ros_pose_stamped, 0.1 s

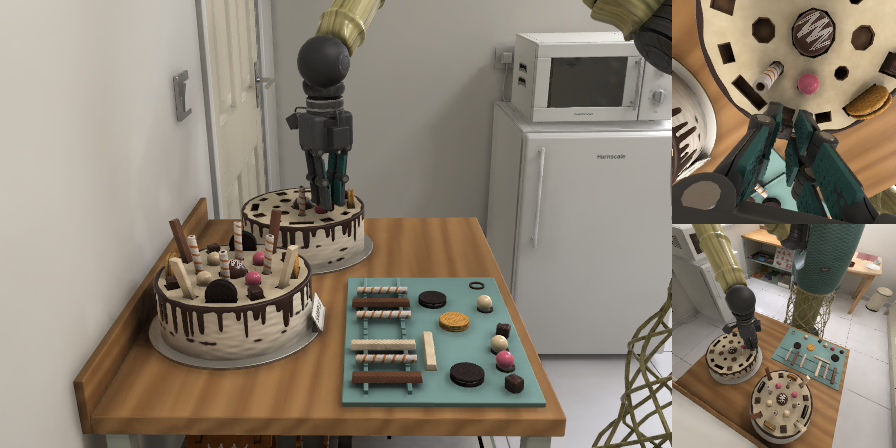R 697 -314 133, 0 0 -100, -96 -28 0, 15. Base. Camera 1002 798 512, -26 -90 -35, -96 28 -2
pose: {position: {x: 0.6975, y: -0.3136, z: 0.1327}, orientation: {x: -0.801, y: 0.599, z: 0.003, w: 0.000}}
gripper: {position: 0.0154}
base: {forward: 0.0000, left: 0.0000, turn_left: 0.000}

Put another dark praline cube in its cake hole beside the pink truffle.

pose: {position: {x: 0.7003, y: -0.3174, z: 0.1262}, orientation: {x: -0.790, y: 0.613, z: 0.000, w: -0.002}}
gripper: {position: 0.0119}
